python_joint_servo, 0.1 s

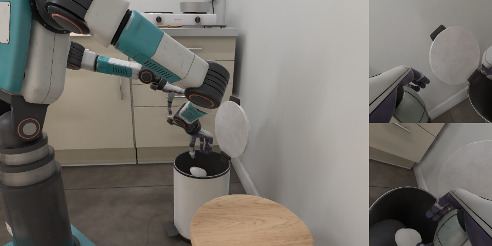R joints 67 33 -97 79 16 -46 85, 606 -132 400, 0 0 -100, 100 1 0, 50, tips 14 11 123, 21 74 123, 4 78 124, -12 73 120, -28 71 108. L joints 69 31 -76 78 50 -27 14, 687 31 540, 20 -17 -97, -74 62 -26, 93, tips 15 10 122, 21 -103 119, 4 -105 123, -13 -105 120, -28 -101 99. Torso joints 165. Camera -239 -768 935, 71 60 -36, 65 -76 1
right.servo_j([1.176, 0.569, -1.697, 1.387, 0.278, -0.809, 1.476])
right.gripper.move(0.050)
right.move_thumb(0.014, 0.011, 0.123)
right.move_index(0.021, 0.074, 0.123)
right.move_middle(0.004, 0.078, 0.124)
right.move_ring(-0.012, 0.073, 0.120)
right.move_little(-0.028, 0.071, 0.108)
left.servo_j([1.200, 0.533, -1.335, 1.359, 0.866, -0.463, 0.245])
left.gripper.move(0.093)
left.move_thumb(0.015, 0.010, 0.122)
left.move_index(0.021, -0.103, 0.119)
left.move_middle(0.004, -0.105, 0.123)
left.move_ring(-0.013, -0.105, 0.120)
left.move_little(-0.028, -0.101, 0.099)
torso.move(0.165)

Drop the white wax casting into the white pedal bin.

right.servo_j([1.244, 0.659, -1.710, 1.613, 0.316, -0.941, 1.484])
right.gripper.move(0.066)
right.move_thumb(0.015, 0.004, 0.122)
right.move_index(0.021, 0.088, 0.123)
right.move_middle(0.004, 0.088, 0.123)
right.move_ring(-0.012, 0.088, 0.120)
right.move_little(-0.027, 0.083, 0.106)
left.servo_j([1.199, 0.534, -1.334, 1.360, 0.864, -0.464, 0.246])
